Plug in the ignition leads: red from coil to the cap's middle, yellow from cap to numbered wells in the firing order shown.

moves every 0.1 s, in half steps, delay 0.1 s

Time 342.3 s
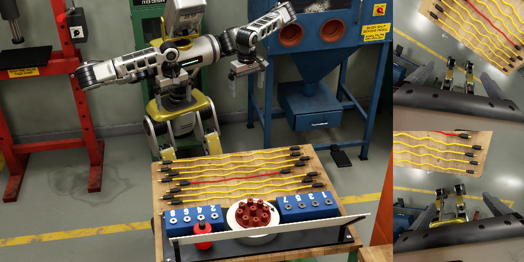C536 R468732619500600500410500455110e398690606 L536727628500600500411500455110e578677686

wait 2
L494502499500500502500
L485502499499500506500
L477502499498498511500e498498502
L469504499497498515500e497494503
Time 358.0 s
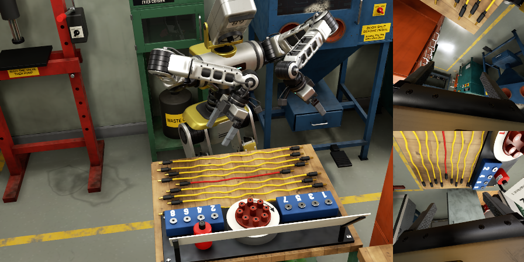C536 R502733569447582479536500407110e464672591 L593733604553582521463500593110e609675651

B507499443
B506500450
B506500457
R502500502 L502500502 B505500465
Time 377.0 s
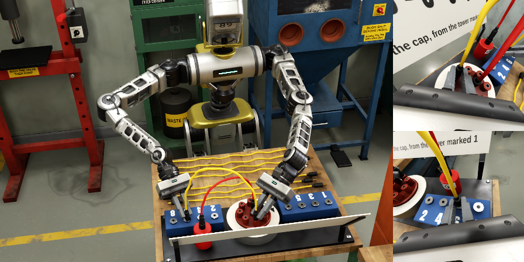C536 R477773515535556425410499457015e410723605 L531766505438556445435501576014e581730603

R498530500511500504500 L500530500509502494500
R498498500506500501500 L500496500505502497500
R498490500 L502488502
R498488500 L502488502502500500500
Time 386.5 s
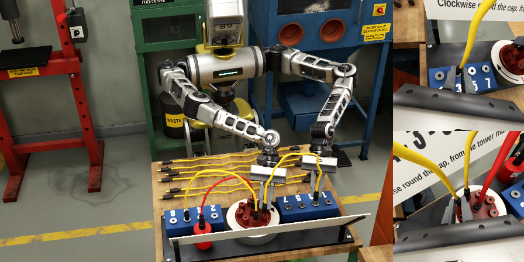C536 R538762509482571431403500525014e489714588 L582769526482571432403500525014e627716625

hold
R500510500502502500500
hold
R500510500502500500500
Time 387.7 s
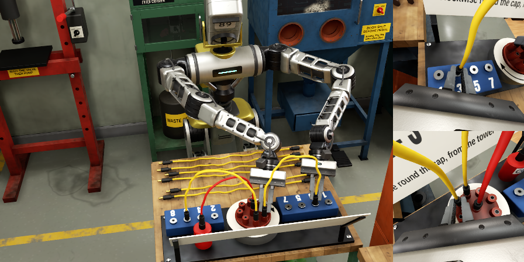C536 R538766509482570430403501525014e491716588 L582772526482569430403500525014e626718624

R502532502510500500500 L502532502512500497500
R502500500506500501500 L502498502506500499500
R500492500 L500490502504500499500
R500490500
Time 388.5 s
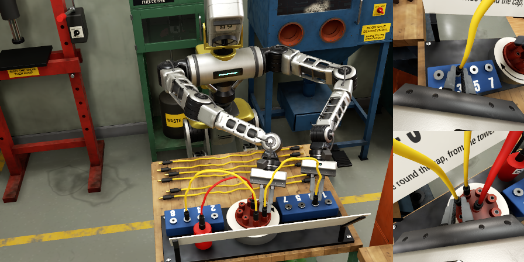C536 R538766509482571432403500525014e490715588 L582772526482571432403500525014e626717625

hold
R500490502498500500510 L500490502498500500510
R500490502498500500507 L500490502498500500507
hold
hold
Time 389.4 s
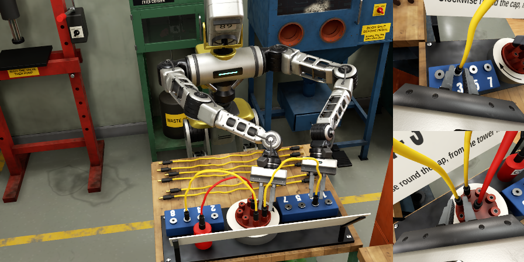C536 R539764510482571432403500525021e490714588 L583771527482571432403500525021e627717626

R507486566507492505500 L515486566505504495500e534482543
R495486579520480516500 L516486578514512482500e527470539
R483490578530468526500 L513488575524522472500e514464526
R473496563536462531500 L508494562529526467500e499464506
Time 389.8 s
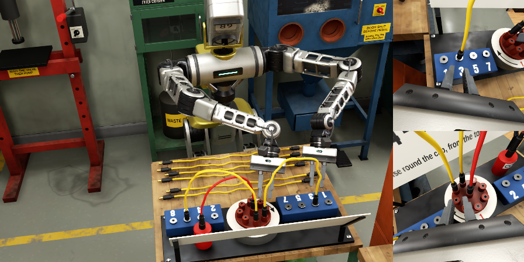C536 R539761523483574435402493518021e483708586 L586768540484575435404504529021e633713634

R464500551540460532503 L505498550531526464503
R455504547540458534500 L501498543533528464500
R447504545540458532500 L501498539533528464500
R440504542538460532500e463486498 L498498537531526464500
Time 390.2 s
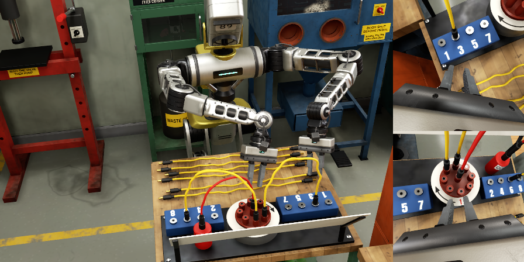C536 R532761535481586452406469483024e475704585 L587767551495590456415519550024e632706633

R431506540538460532500e463484500 L498500535531526464500
R424508538538460532500 L495502532529526465500
R417510533538460532500 L494504528529526467500
R412512530538462532500 L493504524529524467500
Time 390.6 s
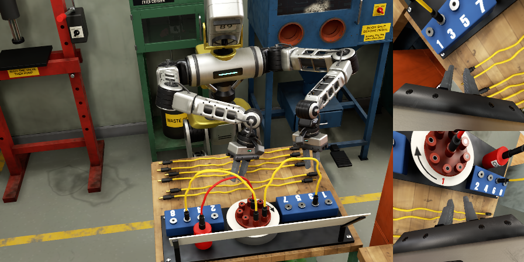C536 R517762544471591470426459446024e466701585 L586767559513596477434526571024e624701626

R410514529538462532500 L492504520529524465500
R410516527536462531500 L491506516529526467500e442486460
R407518523536462531500 L491510514527526467500
R408520519536460531500 L491512512527524467500
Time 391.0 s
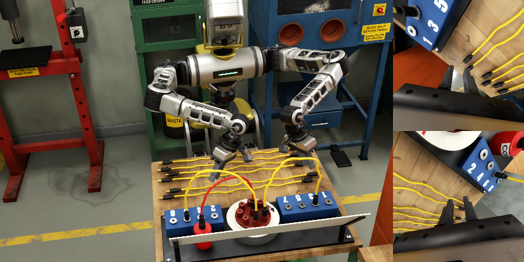C536 R497765550456588485456464417024e456702585 L585768564535593494456522587024e613698618

R409522516538460532500e468504505 L490516510529524467500
R413524514538462532500e478506503 L492516508529526467500
R421528512533464529500e478510503 L491522506525524468500
R428536510528468524500e476512503 L491530504521520473500
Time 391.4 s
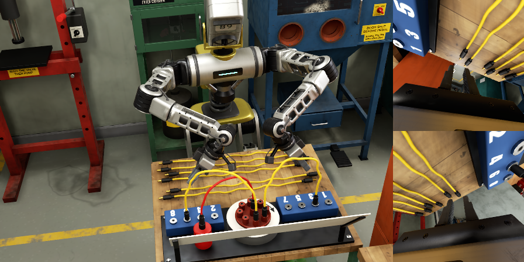C536 R477770554439579493491484402024e448703586 L583771566558582505478510597024e600700610

R442540505520478518500 L492534502516514480500
R464536502512488509500 L496532501508508490500
R484528502 L498526500503504497500
R494516501 L500516500
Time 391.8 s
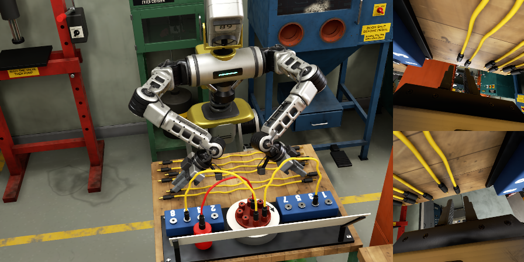C536 R464778555430571493509500400024e444707586 L581778567570571507490500600024e591705605

R500506500 L498508500
hold
L500500500
hold
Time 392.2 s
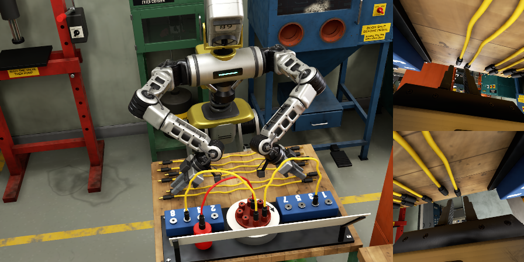C536 R464780556430571493510500400024e444708586 L581780567570571507491500600024e590707605

hold
R481520496500500502500 L521520501500498500500
R462538494500498502500 L537538502
R468540495 L531540501
R485530499 L516530500
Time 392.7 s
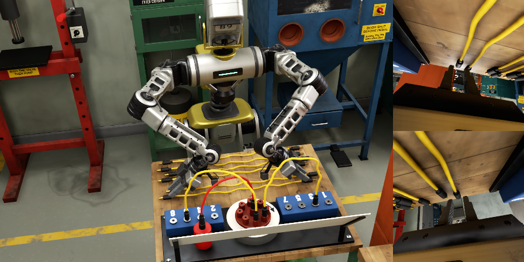C536 R460784555429570493510500401024e442710586 L585784567570571507490500599024e593709605

R494518501 L506518501e495506497
R498508500 L502508500
hold
R500502500
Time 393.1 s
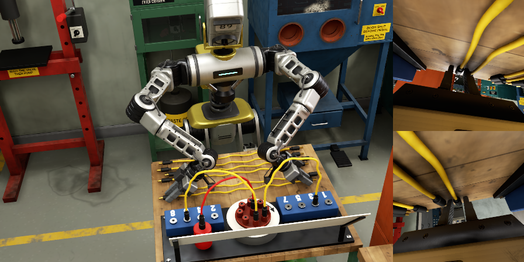C536 R458788555429570493510500401024e441712586 L587788567570571507490500599024e593711605

R500502500500500500476 L500502500500500500476
hold
hold
hold
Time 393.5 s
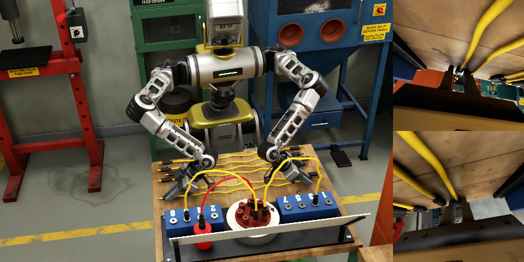C536 R458788555429570493510500401014e441712586 L587788567570571507490500599024e593711605

hold
hold
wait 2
R500498500 L500498500
R500492500499502496500 L500492500497498503500
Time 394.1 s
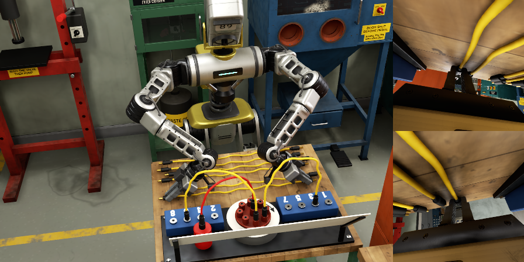C536 R458788555429570493510500401014e441712586 L587788567570571507490500599014e593711605

R502474498493510485500 L500476500489490513500
R503460495486518473500 L498464498481482523500
R509458486479524462500 L496462493471474533500
R517458474475528452500 L496466484466470540500
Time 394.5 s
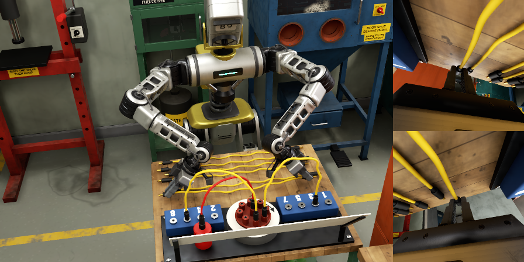C536 R458782554440580493500492400014e436709589 L587783567560580505480509597014e598707608

R530452462474530450500e455482527 L496464474465468543500
R545448455476530450500e470480521 L492462467465468543500
R560448449477528452500 L487462462465470543500
R570448445475526454500 L486462458466470540500
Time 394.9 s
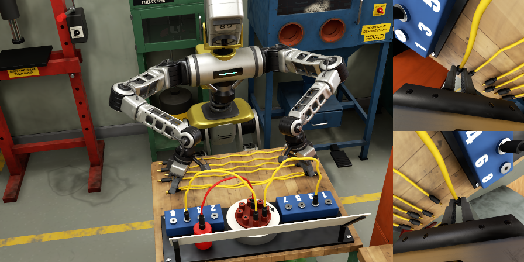C536 R466771545471595487472478406014e426705594 L585775561532594492452523584014e612702616

R582452445475526454500 L486464456468472538500e533494527
R590456447477526454500 L484468456467472536500
R597464449478526456500 L480470457467472536500
R602468450478526458500 L480476457468472538500
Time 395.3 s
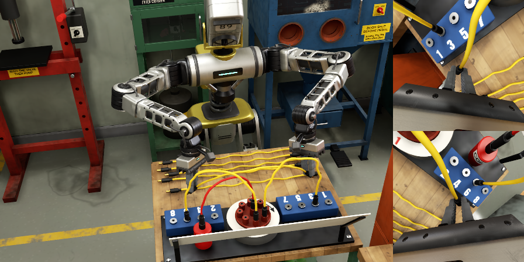C536 R485761533500596473446477419014e427704593 L582767551508596472428525565014e620701622

R604476454478526456500e529502485 L480482457468472538500
R602484454476526456500 L478488458468472538500
R599492447476526456500 L474494448467474536500
R591500438478524458500 L473500436469474536500
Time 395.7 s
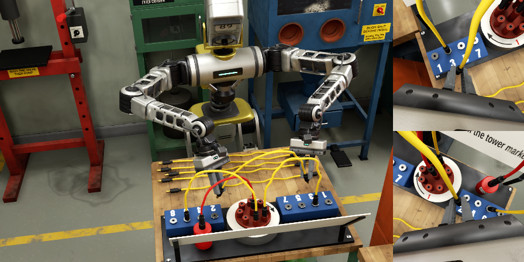C536 R507756523523586455425486435014e434705590 L577763542490586449410515542014e626705626

R572510439481520463500 L474508432474478530500
R551514443484516473500 L478514439479482523500e483526479
R530514458490510484500 L486512454487488515500e481516480
R517512474494506493500 L491510469493496506500
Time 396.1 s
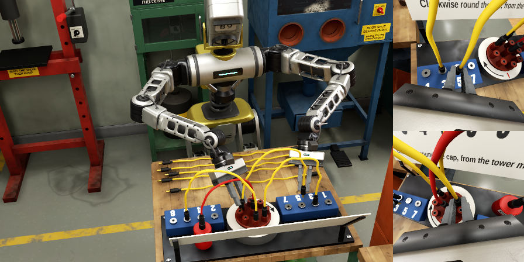C536 R522758510535572441415499448014e443712586 L572765528483572433403501526014e624712623

R507508486498502498500 L496508482
R503506493 L498504492500500500500
hold
R500500500
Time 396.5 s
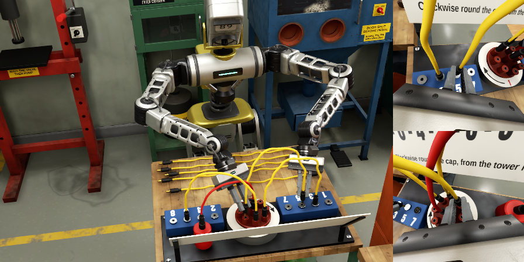C536 R524760507536571439414500449014e447714585 L571766525482571432403500525014e621713620

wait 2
R500504498 L500504500
R500508498 L498510500
R500512500 L498514500
R500514500 L500514500
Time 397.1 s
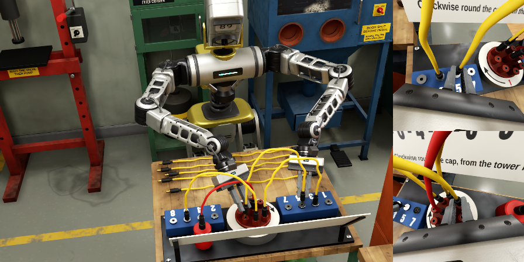C536 R523760507536571439414500449014e447715585 L571767525482571432403500525014e621714620

R500514500 L500514500
R500514500 L500512500
R498512500
L500508500
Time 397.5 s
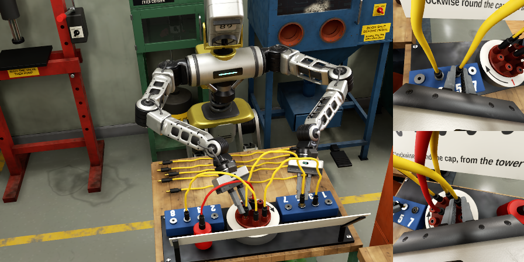C536 R524762507536570439414500449014e447716584 L571770525482570431403500525014e621715620

hold
hold
R498524500 L500520500
R498540500505500503500e508508498 L500536500504500499500
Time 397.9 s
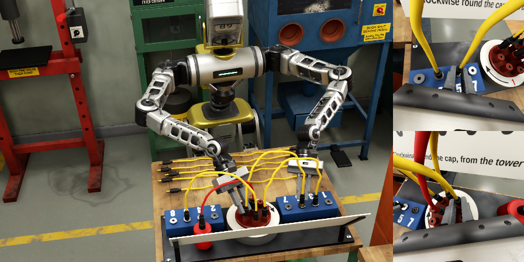C536 R524762507536570439414500449014e447716585 L571770525482570431403500525014e621716620

R498562500510500506500 L500554500508500498500
R498578500512500508500 L500572500512500497500
R498580500 L500572502
R498570500 L500566502
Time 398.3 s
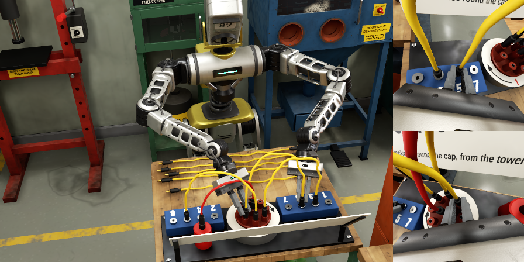C536 R524765507537569438414499449014e448717584 L571772525482570430403500525014e620718619

R498532500512500506500 L500532502510500498500
R498500500507500505500 L500498500506500499500e503486503
R498492500505500503500 L500492500e500480502
R498490500 L500490500502500500500
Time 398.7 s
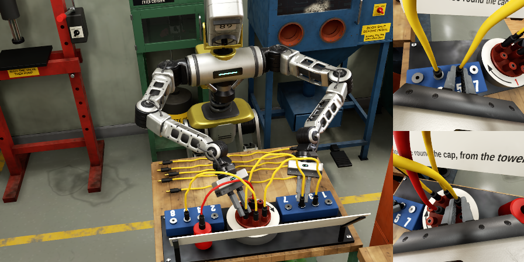C536 R524765507537570439414500449014e447717585 L571772525482570431403500525014e621717620

hold
hold
R498490500498502500510 L500490502498500500510
R498490500498502500507 L500490502498500500507
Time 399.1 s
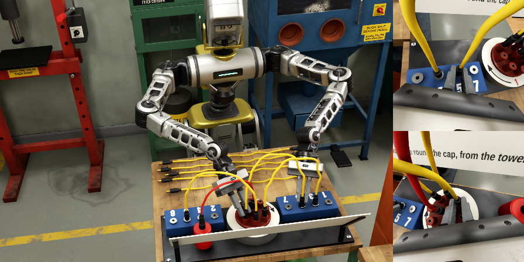C536 R524765507536571440414500449014e447717584 L571772525482572432403500525014e621716620

hold
hold
hold
R497502507 L501500506
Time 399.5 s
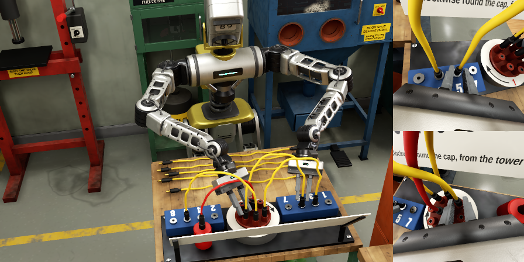C536 R523764507536570439414500449021e447716585 L571771525482571432403500525021e621715620

R493500514 L504498516
R480492531 L510492535
R469486552503498503500e447478518 L515488556502502498500
R455486572510490516500e447468520 L520484578511510485500
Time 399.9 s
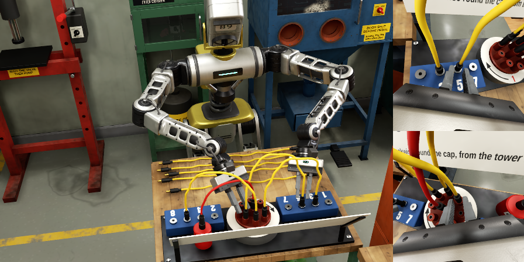C536 R521763511536570439414500449021e443716585 L572770528482571432403500525021e624715623

R445490582517482531500e455464520 L522486587522520472500
R444496578522474542500e473460516 L520490580531528464500
R446502572526470550503 L518498570538532459503
R447504565528468551500 L518498562539534456500
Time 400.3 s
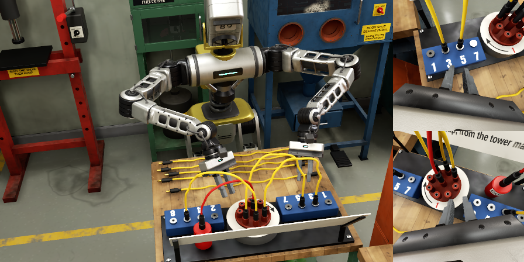C536 R510761527527583450422489439021e433708590 L577767546488582444408512538021e630708630

R445506564528468551500 L517498558539534454500
R442508562528468553500 L517500556539534454500
R440510563528468553500 L516502552539534456500e461468472
R439514559528470553500 L517504547539532456500
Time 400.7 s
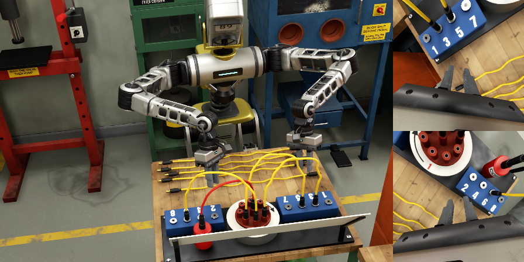C536 R498762541501596472446477419024e434702591 L580767559507595471428525565024e625701627

R439516557526470553500e523484495 L516504544539532454500
R440520553528468553500e525486494 L515508538537532455500
R441522548528468551500 L514512534537532457500
R444526543526470552500 L513516530537532457500
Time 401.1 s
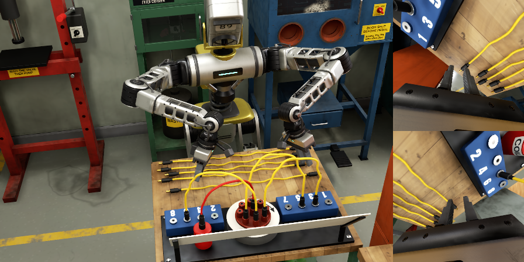C536 R485765553468594487476479405024e438699590 L584768568535593494456523587024e615696620

R449530538526470552500 L512522524537532457500
R456538531525474546500 L510530518532530462500
R465544524519478537500 L507536513528524469500
R477542515511486522500 L504536507516514480500
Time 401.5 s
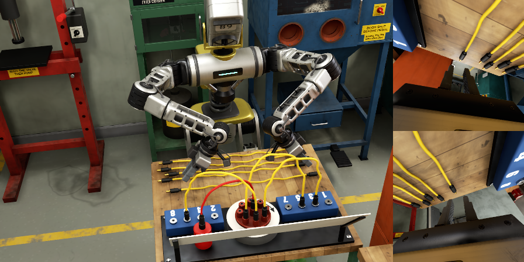C536 R473772561437578493503494400024e445701587 L587773574563578506483507598024e603699612

R488536509504494509500 L501534504506506490500e479514488
R497522503 L500522502e488510492
R500510502500500500500 L500510500
hold
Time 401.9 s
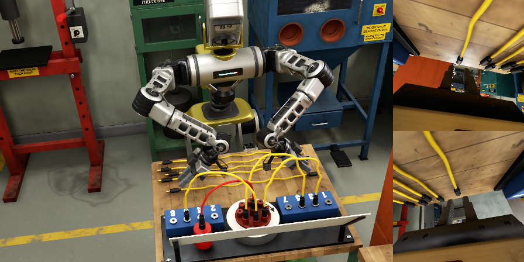C536 R470779564430571492510500401024e448706585 L587779575571570507490500600024e597703608

R500502500
hold
hold
R481520498 L519520504
R462538496 L536540504500502500500
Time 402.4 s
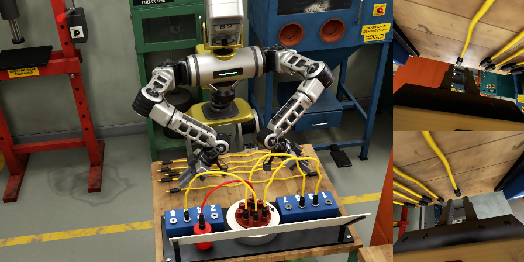C536 R470780564430571492510499401024e448706585 L587780575570571507490500600024e598703608

R469540497502500500500e486514501 L531542503
R485530497 L515532501
R494518499 L506520501
R498508500 L502508500
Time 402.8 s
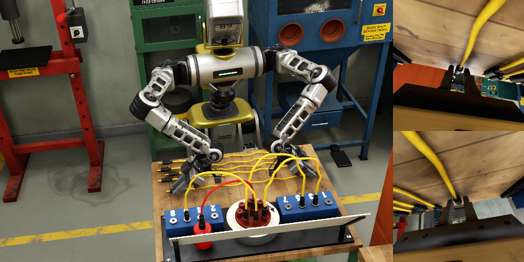C536 R464788563430571493510500400024e445709585 L593788576570571507491500600024e601707608

hold
hold
R500504500500500500476 L502504500500500500476
hold
hold
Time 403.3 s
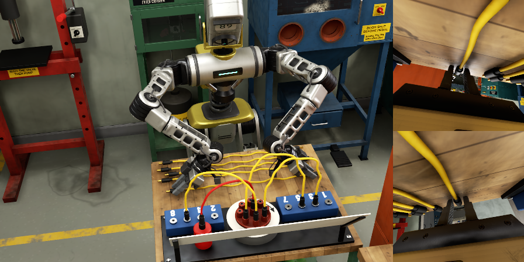C536 R464788563430571493510500400022e445710585 L593788576571571507491500600022e601708608

hold
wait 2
R500498498 L500500500
R500492498499502496500 L500494500499498504500
R502476498493510485500 L500478498491490512500
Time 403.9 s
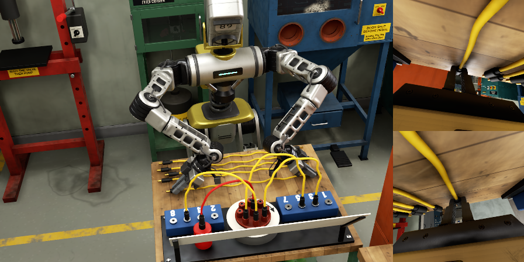C536 R464788563430571493510500400014e445710585 L593788576570571507491500600014e601708608

R503464497484518473500 L499460494479482523500
R504462489477526462500 L495454485471474535500
R505466478475530454500 L488456472466470540500e554470541
R511464467473532453500 L478454458465468543500e543476535
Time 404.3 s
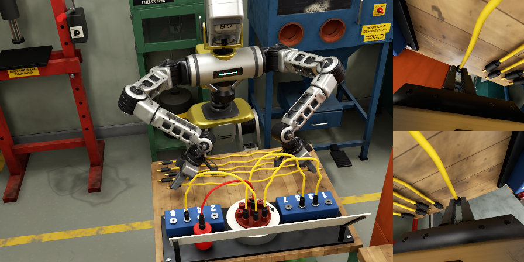C536 R465781561447584492493486401014e435705590 L592780574553585503474513596014e610702614

R515462460473532453500 L466450448465468543500e531482528
R520460452473530453500 L456448440466468540500
R522462450473530455500 L444448435466470539500
R523464448475530454500e468500524 L431450431466472539500
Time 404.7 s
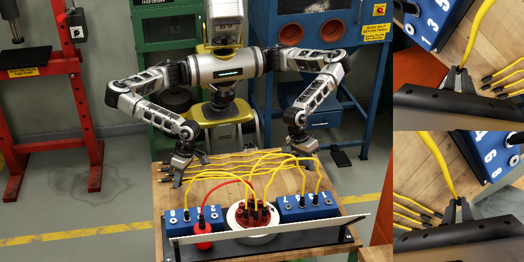C536 R468772552477596483463475411014e422704597 L584769562526596488446525580014e616698620

R525468449476528456500 L423454431468472538500
R527470449474528459500 L417462431468472538500
R528476451474528459500 L413468434468472538500
R528482453476528456500 L409476434468472538500e473504481
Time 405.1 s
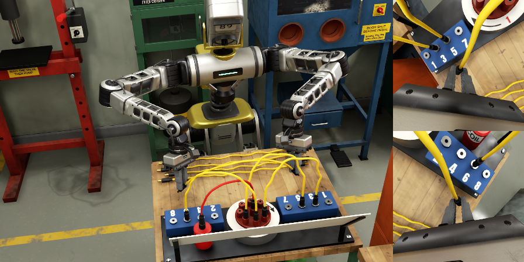C536 R474765541503594467436476427014e415705602 L567759546503594467423523560014e614699618

R531488454476528456500 L409484434468472538500e468506478
R535494445474528457500 L416490429467472536500
R539500436474526459500 L427498422467474536500
R536506434480522466500 L448508424472478531500
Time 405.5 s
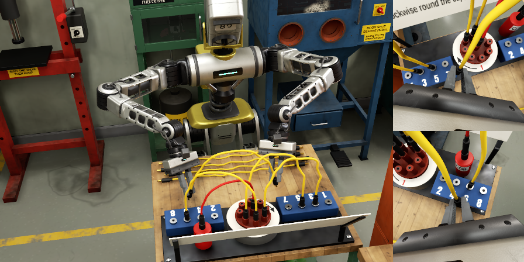C536 R481763529523582447416489446014e412709603 L548756531487582444408511537014e607701613

R534514441484518473500 L467514434479482523500
R525514457490510484500e520514481 L481516451487488515500
R515512474494504493500e517502486 L491514469493496506500
R507508486e510502492 L496506484
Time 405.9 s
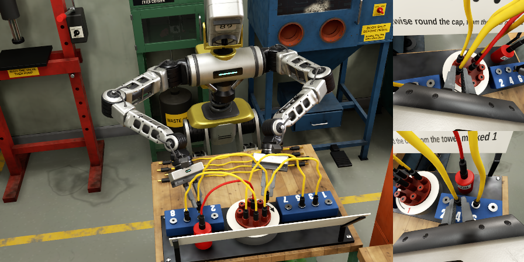C536 R487765518530571437410500456014e416714599 L541759518482571432403500525014e600708608

R505502493e507504494 L499504494
Re503500497 L500502498500500500500
R500500500
hold
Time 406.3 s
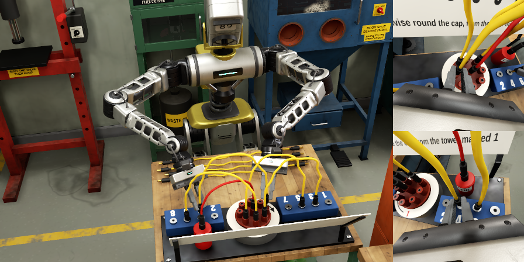C536 R488766517530571436410499457014e418714598 L541759517482571432403500525014e598709607

hold
R500506500 L502504500
R498510498502500500500 L502508500498498500500
R500512498 L502512500
R500514500 L500514500
